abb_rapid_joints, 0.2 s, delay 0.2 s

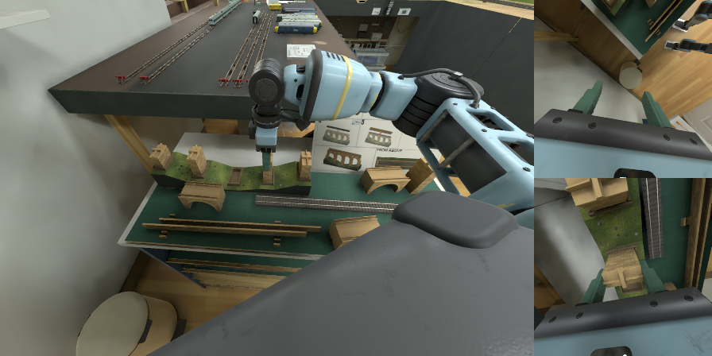R joints 118 40 -87 99 90 -93 -1, 524 -196 116, 0 0 -100, -87 50 0, 56. L joints -37 147 87 67 -75 108 -55, 589 267 322, 1 1 -100, -100 1 -1, 70. Torso joints 394. Base. Head -26 50. Camera 188 -33 473, 58 -28 -77, -43 -90 0
T_ROB_R: MoveAbsJ [117.6,40.0,-86.6,99.0,90.3,-93.3,-1.1], vmax, fine, tool0;
T_ROB_R: g_MoveTo 55.8;
T_ROB_L: MoveAbsJ [-37.3,146.8,87.0,66.9,-75.5,107.9,-55.3], vmax, fine, tool0;
T_ROB_L: g_MoveTo 69.6;
Set_torso [394.2];
Set_base [0.0,0.0,0.0];
Set_head [-25.6,50.0];

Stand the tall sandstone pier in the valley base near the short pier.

T_ROB_R: MoveAbsJ [117.0,40.0,-86.9,99.0,89.7,-92.7,-1.2], vmax, fine, tool0;
T_ROB_R: g_MoveTo 47.8;
T_ROB_L: MoveAbsJ [-37.3,146.9,87.0,66.8,-75.5,107.9,-55.4], vmax, fine, tool0;
Set_base [0.0,-0.1,0.0];
Set_head [-25.5,50.0];
